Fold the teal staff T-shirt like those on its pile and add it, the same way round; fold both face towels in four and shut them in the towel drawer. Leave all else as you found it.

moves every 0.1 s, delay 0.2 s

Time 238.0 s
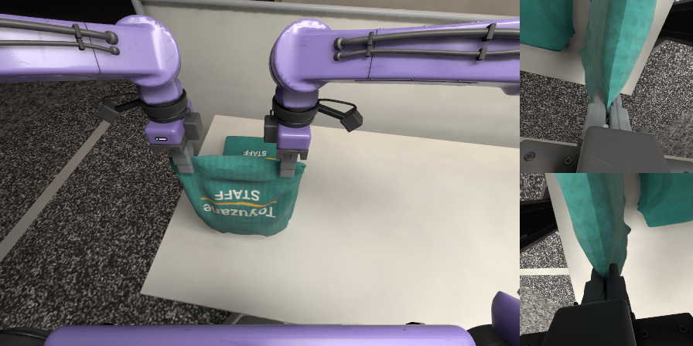C554 R514593317500600490505510599008e588524285 L464593320500600490495490401008e409513266 E500554

R499500500 B527499501
B528499503
B518500505
hold
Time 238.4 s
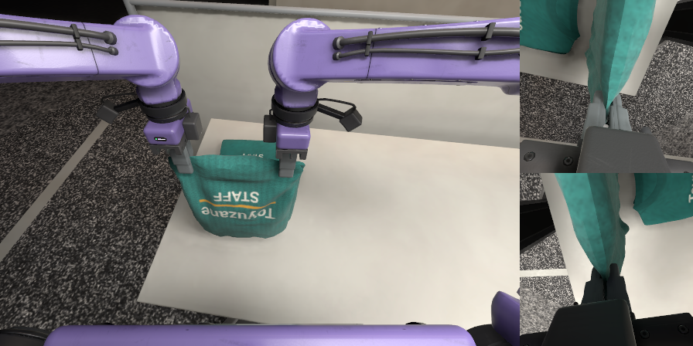C554 R514592318500600491505509599008e588524288 L464592321500600491495491401008e409513269 E500554

hold
hold
hold
hold
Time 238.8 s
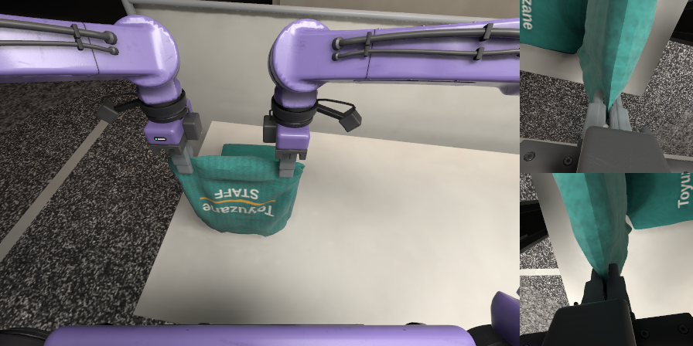C554 R514593317500599489505511599008e588524284 L464593320500599489495489401008e409513265 E500554

hold
hold
hold
hold
